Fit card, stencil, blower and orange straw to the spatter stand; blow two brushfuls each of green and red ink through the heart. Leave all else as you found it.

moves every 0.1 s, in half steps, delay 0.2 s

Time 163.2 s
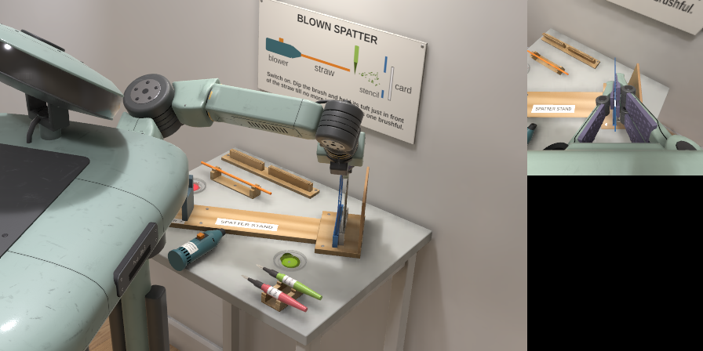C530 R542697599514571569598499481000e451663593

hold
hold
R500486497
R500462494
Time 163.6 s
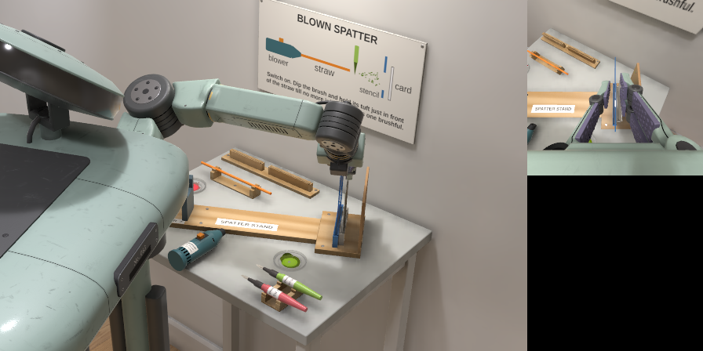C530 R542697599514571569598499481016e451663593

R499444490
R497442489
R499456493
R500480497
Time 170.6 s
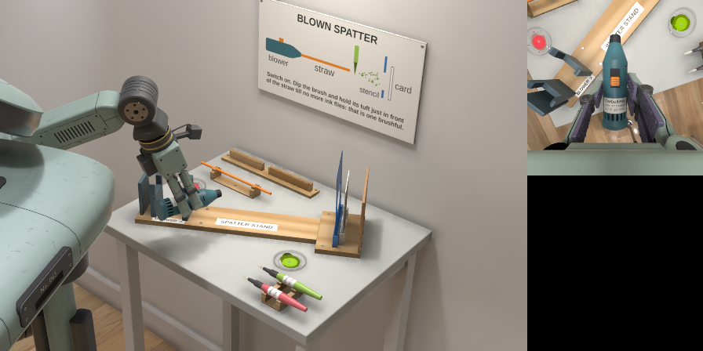C530 R464712591530594516549499413037e364694580

R475466569501558501500e502470496
R479484567501556501500e506468497
R482500562503550500500e513484505
R489520544503534500500e510506507
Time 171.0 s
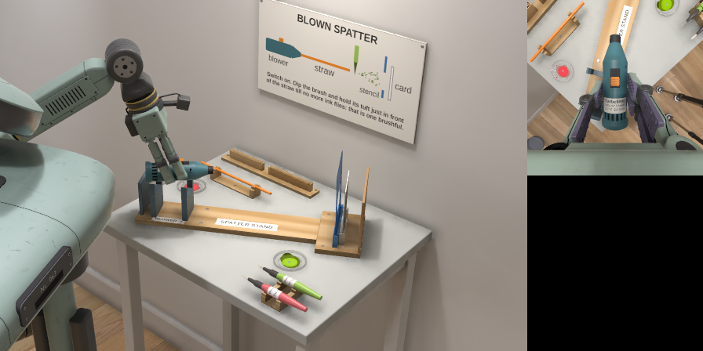C530 R457702608534594500504499400037e363690579

R497530523501518499500e503520506
R500524508500508500500
hold
hold
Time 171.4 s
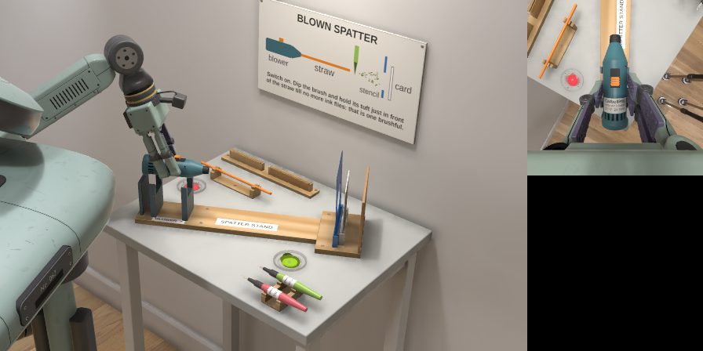C530 R455706616534594493482500402037e365689580

hold
R500512500501500501500
R501526499
R501534499501500501500
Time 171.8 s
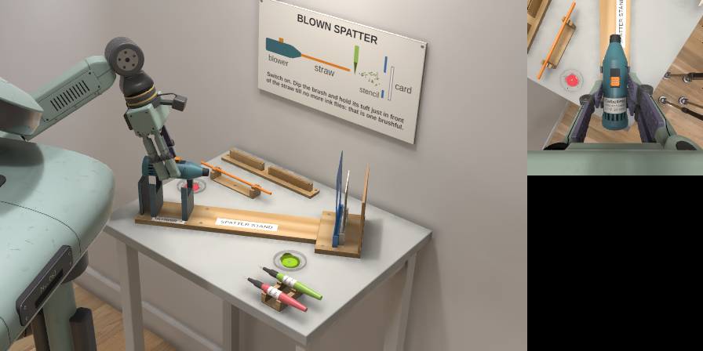C530 R455707616534594493481500402037e365690580

R499532499
R497526500
R497520500
R499510501
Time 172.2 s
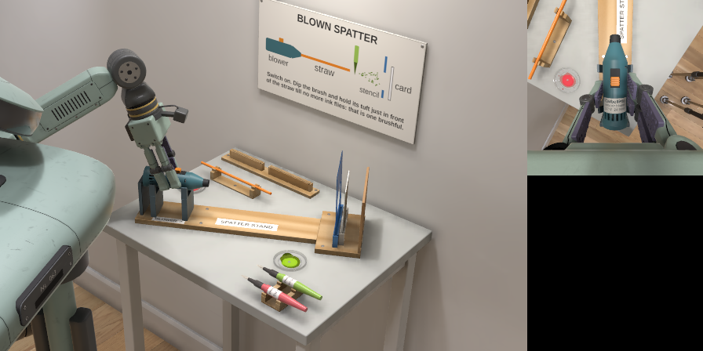C530 R455714616533594494481500402037e364693580

hold
hold
hold
R500502500500500500515
hold
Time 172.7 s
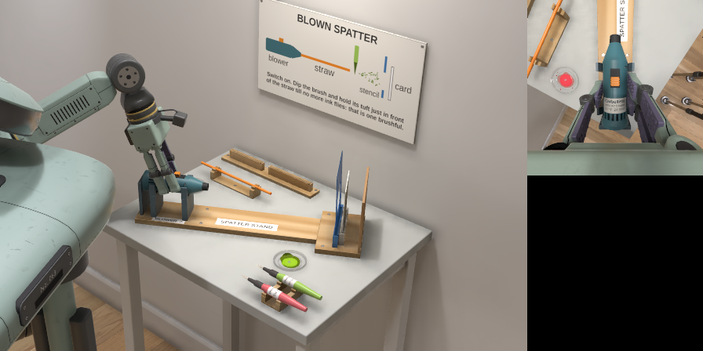C530 R455715616533594494481500402037e363695579

hold
hold
hold
hold
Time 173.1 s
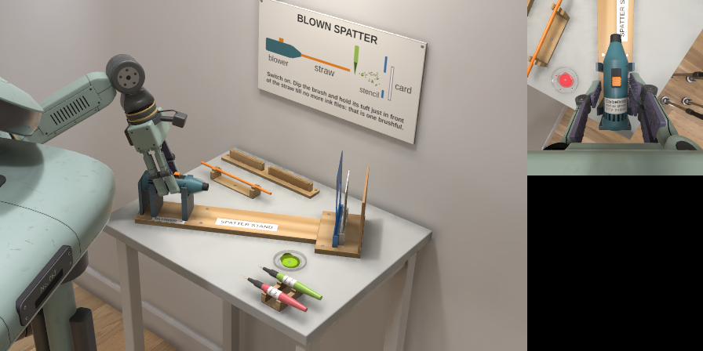C530 R455715616533594494481500402049e363695579

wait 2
R497474500
R494448503501500501468
R498436507506502500500
R508446517511506500500
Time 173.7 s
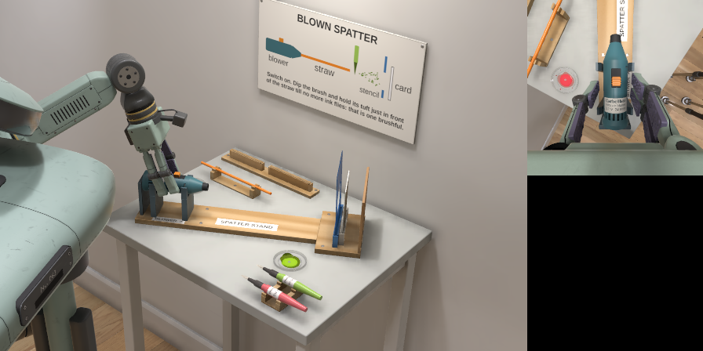C530 R455715616533594494481500402052e363694579

R526466536523514500500
R543486556535520502500
R554510565544524502500
R558526572549528502500
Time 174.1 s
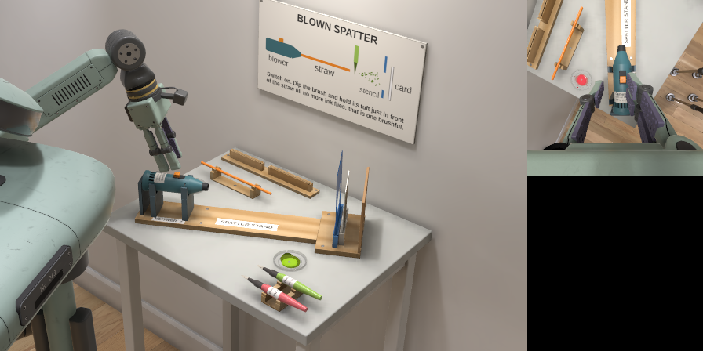C530 R457703620533595501476509403032e367687580

R559546571552528502500
R558560569551528501500
R554568562545526501500
R544568552538522502500
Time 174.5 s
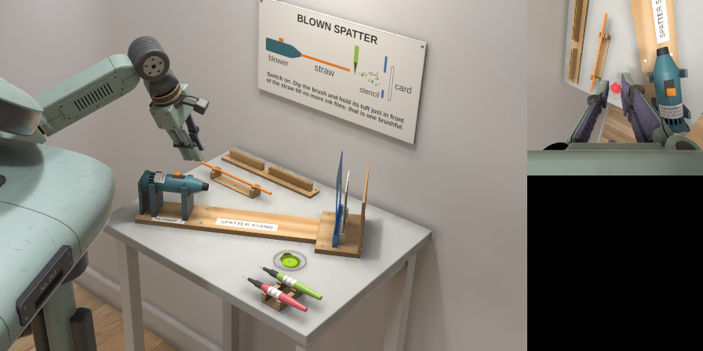C530 R468707634533591525459538417020e373688583

R535558536525514501500
R525546526
R512526513
hold
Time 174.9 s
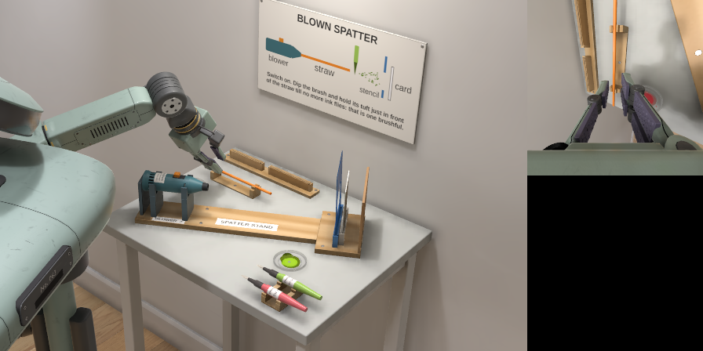C530 R478720645537582543447557437020e375695585

hold
hold
R505514509500500500495
R512530516
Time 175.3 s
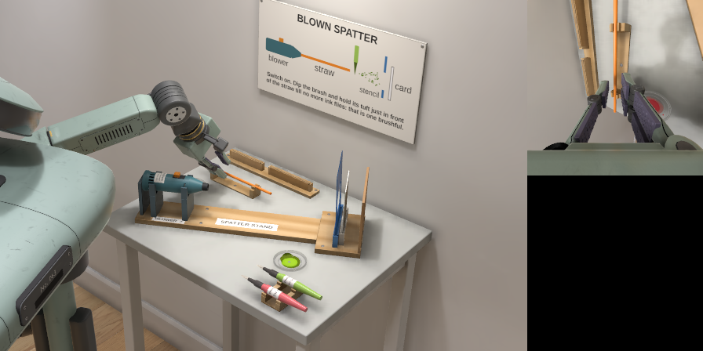C530 R479724647538582544447558438020e376697586

R515536519
R514532517
R507518510
R504506504
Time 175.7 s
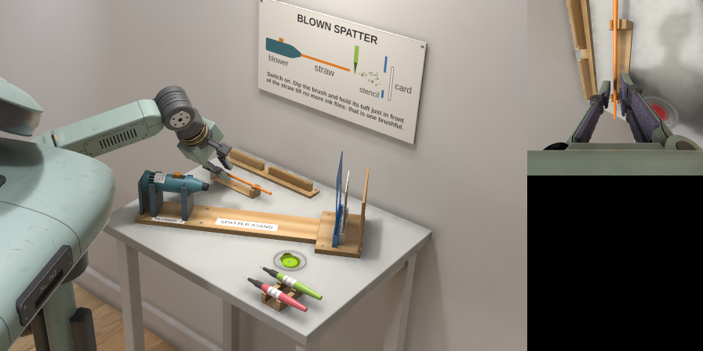C530 R481728649538582543447557438015e378699587

hold
R501500499501500501492
hold
R500500500500500500500
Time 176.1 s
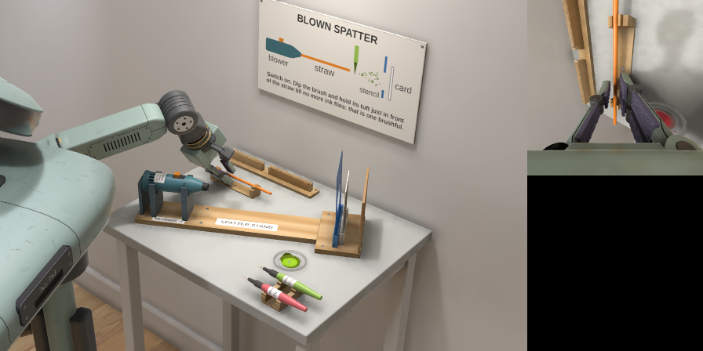C530 R482731651538582543447557438015e379700587

hold
hold
hold
R502478496
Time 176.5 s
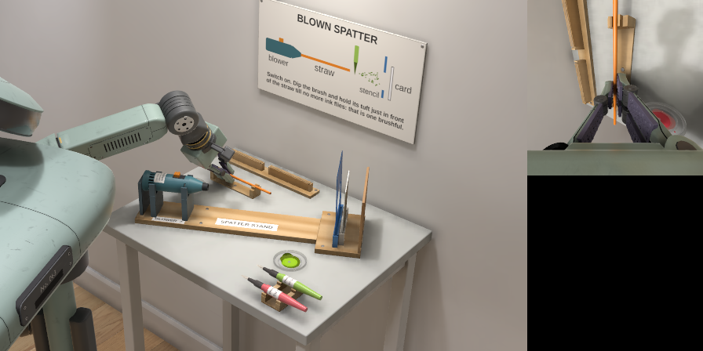C530 R482731651537582544447557438005e379700587

R503460492500498500500
R513458473500490500500e514476503
R525470451500482500500e517476503
R538476427500476500500e531470506
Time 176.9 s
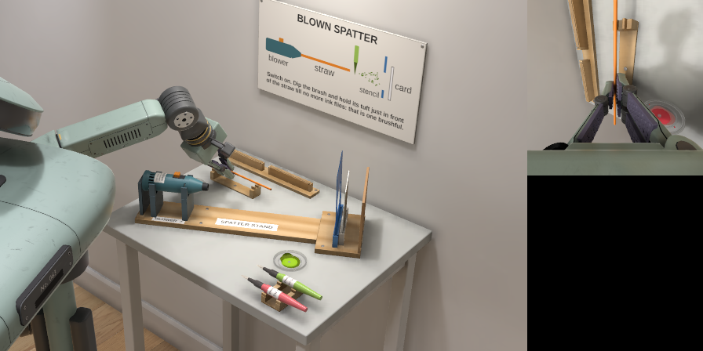C530 R483727650537582544447558438004e379698587

R543474412500470500500
R546474401500466500500
R543476398500464500500
R540482398499466499500
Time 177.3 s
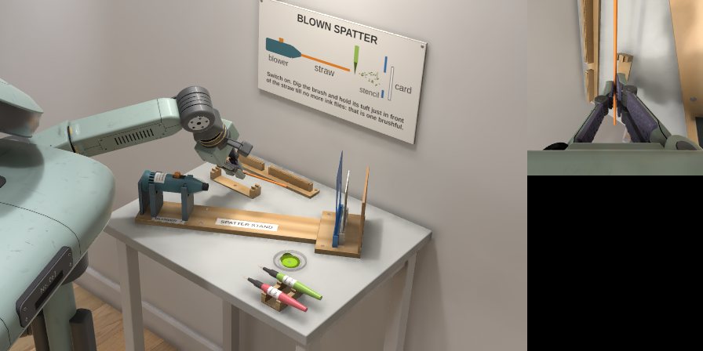C530 R490721636530582549458558430004e385692588

R536484399499466499500
R524490418499472501500
R511494439499478501500
R492500469
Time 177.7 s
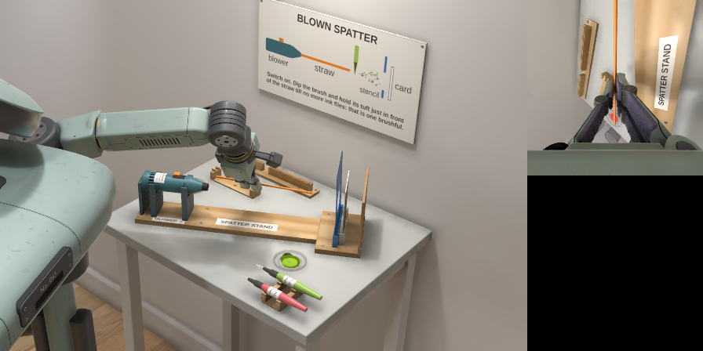C530 R497717617519581555474558423003e399682589

R479502490499494499500e487506501
R480502500
hold
hold
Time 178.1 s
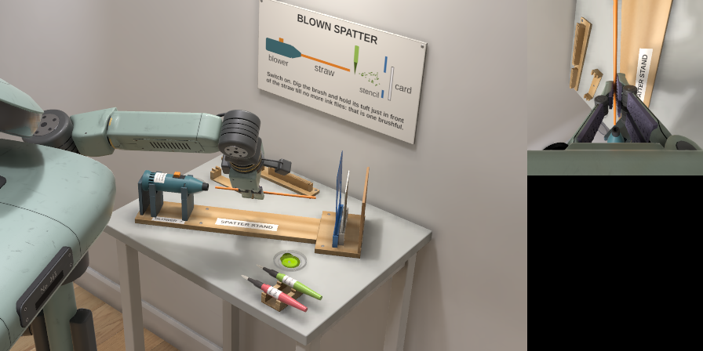C530 R497716607511582557485558420004e403680589

hold
hold
hold
R493500501500500503500
R486500503501500504500
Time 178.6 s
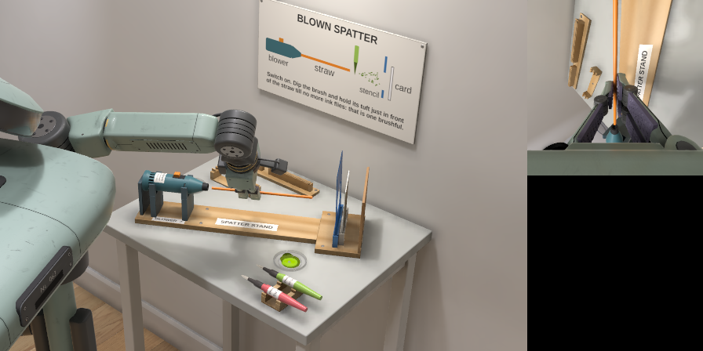C530 R496716607511582556486557419005e402680589

R482500504
R483500502
R484500504
R484500504
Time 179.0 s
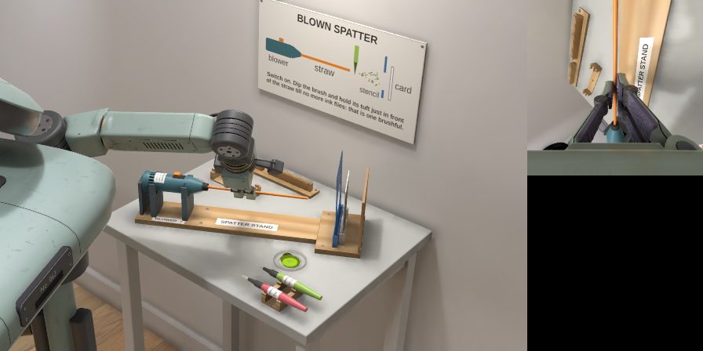C530 R493716607509582557484558420005e400680589

R489500503
R496500501
R503500500
R508500500
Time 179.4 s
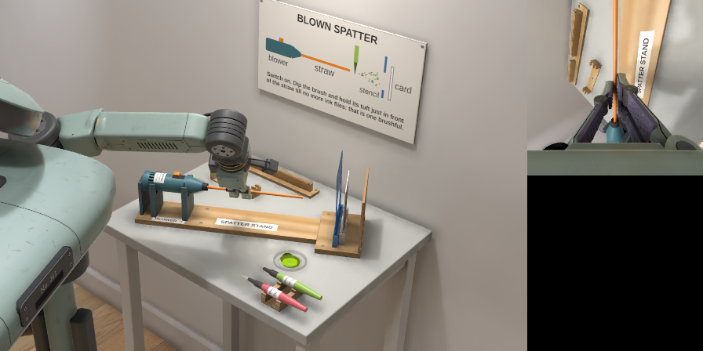C530 R491716607510582557484558420005e397680589

R508500500
R504500499
hold
hold
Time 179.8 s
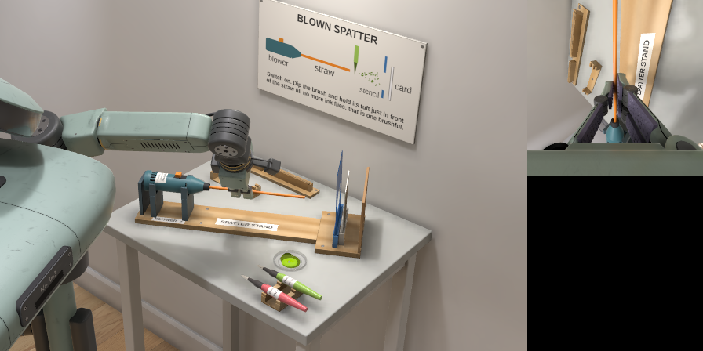C530 R492716608509582557485558420005e399680589

R500500500499500501512
hold
R500500500500500500500
hold
hold
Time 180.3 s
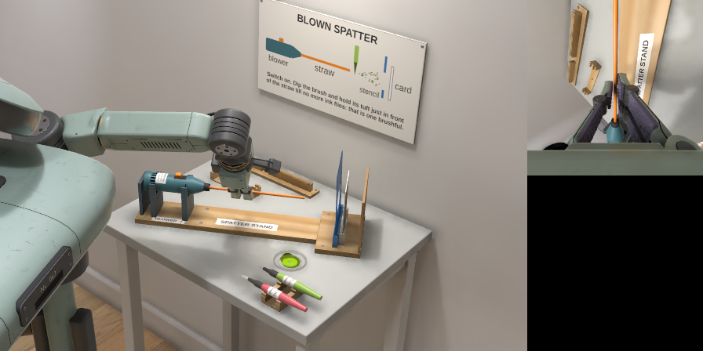C530 R492716607509582556484557419011e399680589

hold
R499482487500498500500
R495464477500494497500
R486458477496480490500e493460487
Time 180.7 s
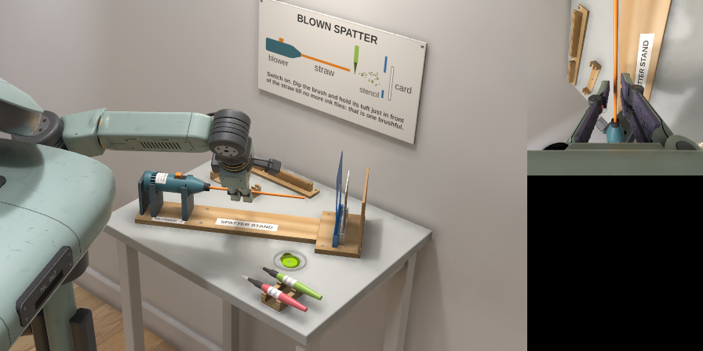C530 R492716607509582557484557419018e399680589

R476468487490466481500e485460484
R469476497489456477500
R463484502489452474500
R459486503488448473500
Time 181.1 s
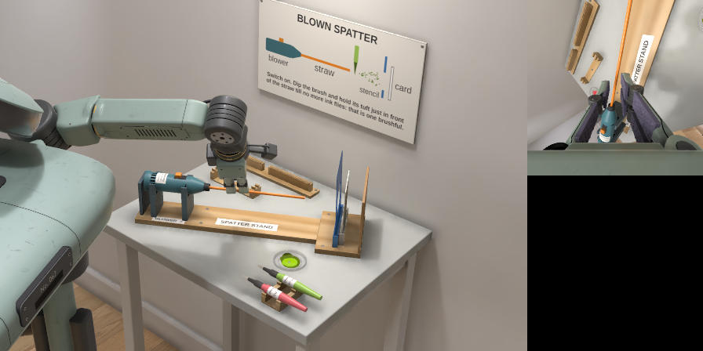C530 R489708603507583555504555416018e398673586

R455490505488448473500e462492489
R456494506489450474500e455478482
R455494508489448474500
R453496509489448474500
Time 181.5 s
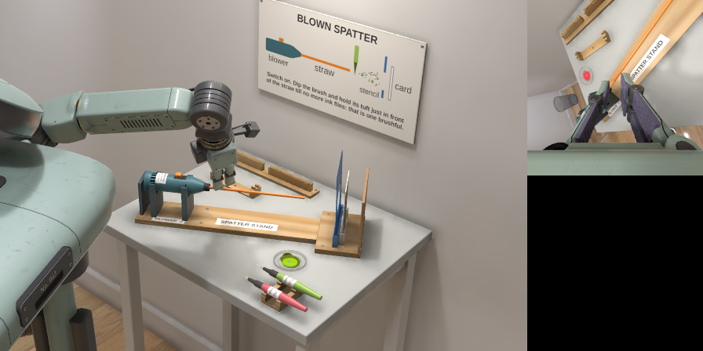C530 R480706604504587550544543421018e391673585

R453498509488448473500
R452498510488448473500
R452498510489450474500
R452500510489450474500
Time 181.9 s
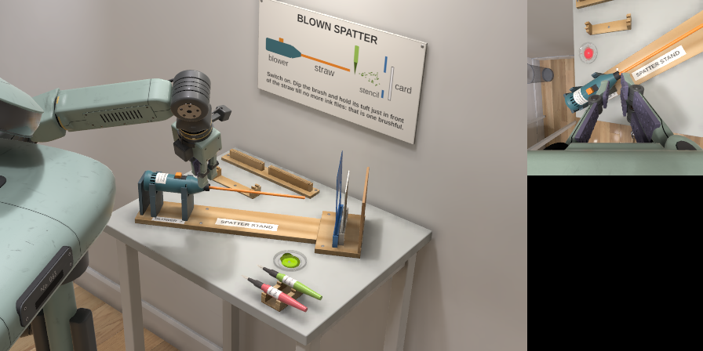C530 R471705606504590544577525441018e382672582

R455502510489450474500e447492473
R463504511491458479500e455486474
R471508511493470484500e466498482
R486520511496484493500
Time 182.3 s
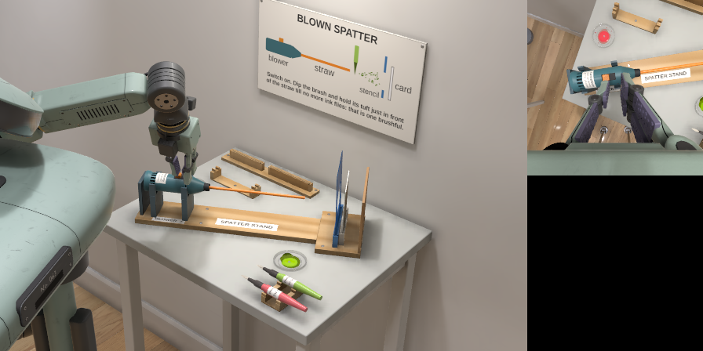C530 R461705608506592539596506472018e372674579

R495528513
R503520509500500500500
hold
R500500500
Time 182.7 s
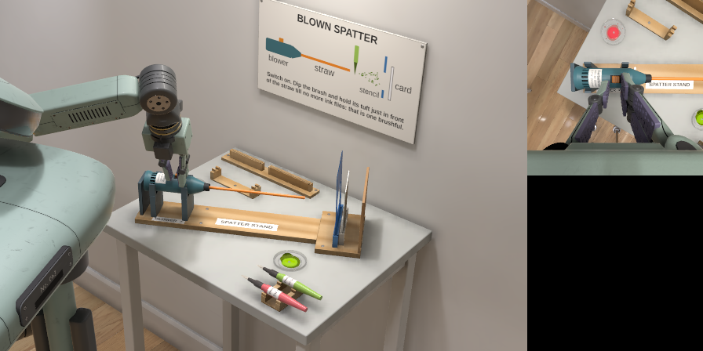C530 R458709610507593537598500482018e367675577

hold
R501500499
R509500497
R516500496
R518500496
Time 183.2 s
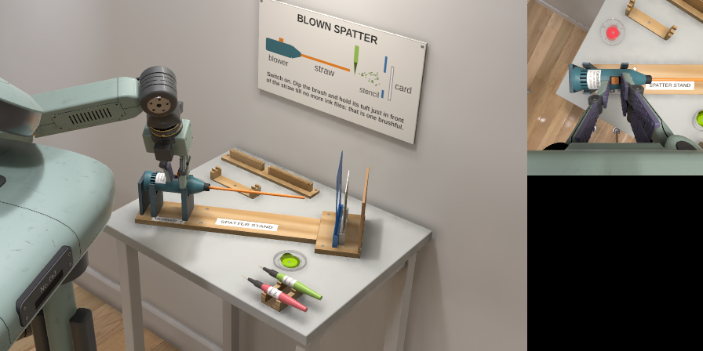C530 R458709611507593537598500481018e367676577

R517500495
R513500496499500499500
hold
R497500500
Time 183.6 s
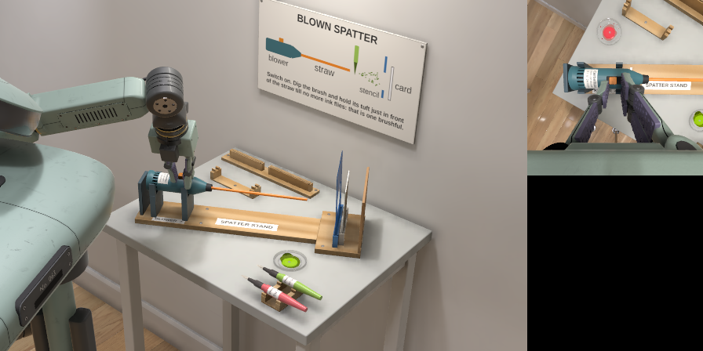C530 R461709610507593537598500482018e370674578

R486500503
R483500502
R484500504
hold
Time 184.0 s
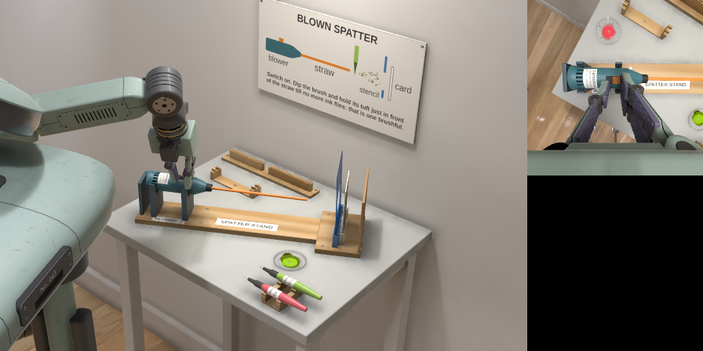C530 R461709610507593537598500481018e370675578

R496500501
hold
hold
R503482489501502501503
R510466476500504503500
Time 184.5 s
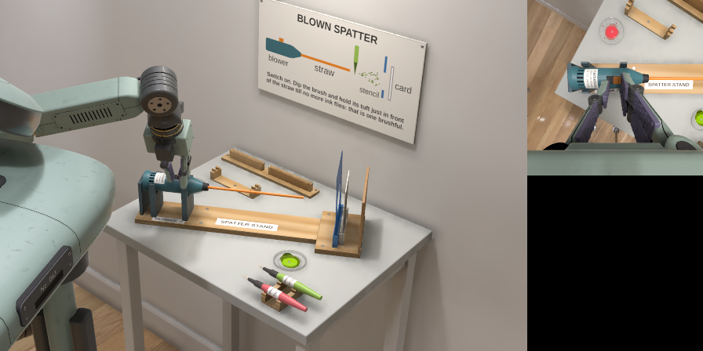C530 R459709610507593537598500481018e368675577

R526468461503516509500
R539486448505528514500
R552502436505540520500
R562506426507548524500
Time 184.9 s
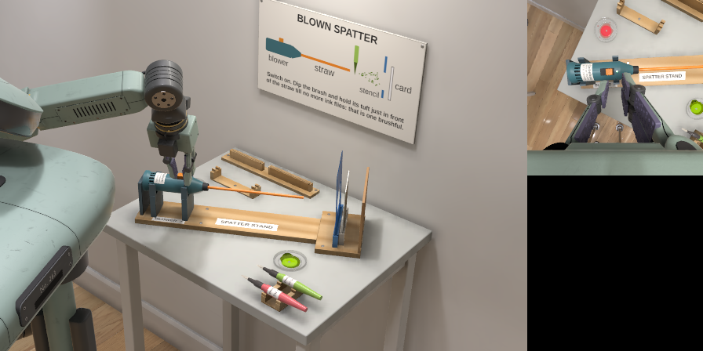C530 R462704604506592537596504474021e370671577

R567508422508552526500
R567510422509552524500e579480516
R565510424507550524500
R565512424507552524500
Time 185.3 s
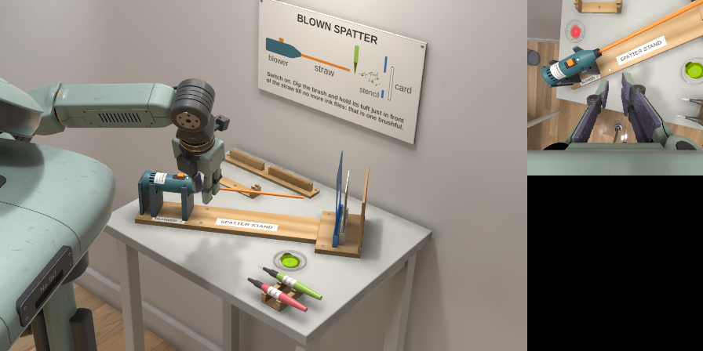C530 R475705589504591541580522444021e383665580

R567512422507552524500
R565514426507552524500
R564514428507550524500
R562516429508550523500
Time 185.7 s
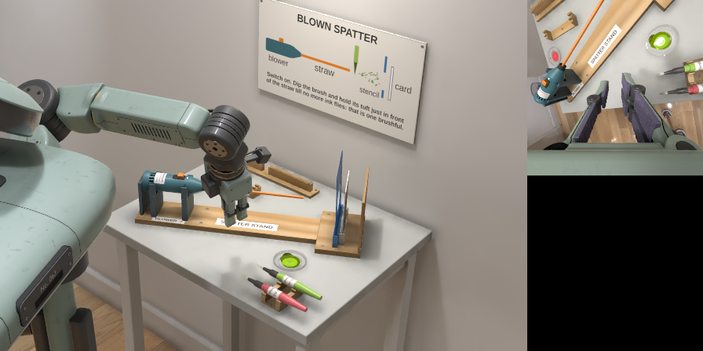C530 R489708573504589545549538421021e402661581

R565518429508552523500
R565520429507552524500e595502484
R565522429507552524500
R564524433507552524500
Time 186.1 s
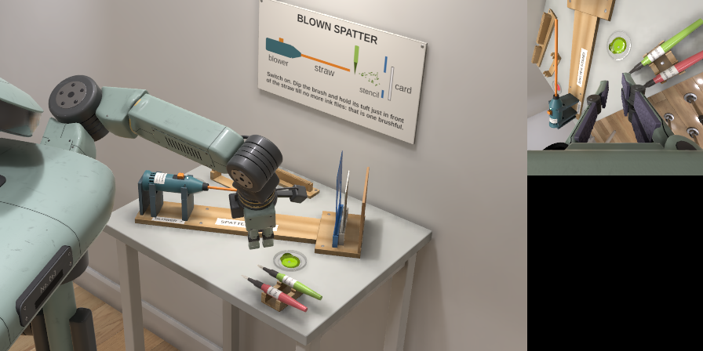C530 R502711558505587548510548413021e421658579

R562528435507552524500
R561528439507548521500
R551528449507542519500
R539528465505532514500
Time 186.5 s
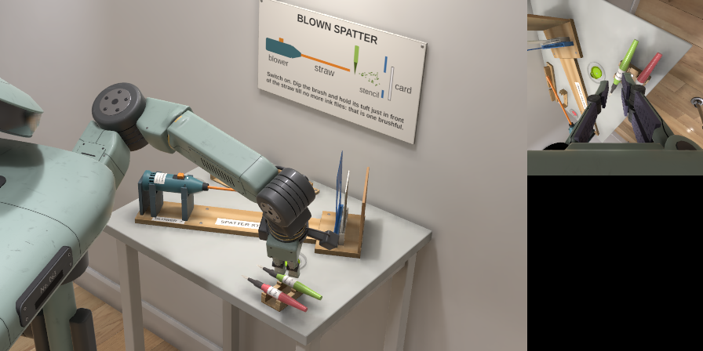C530 R516717544507586551469550419021e441659573

R524530491501518507500
R513532507500508503500
R503520511
hold
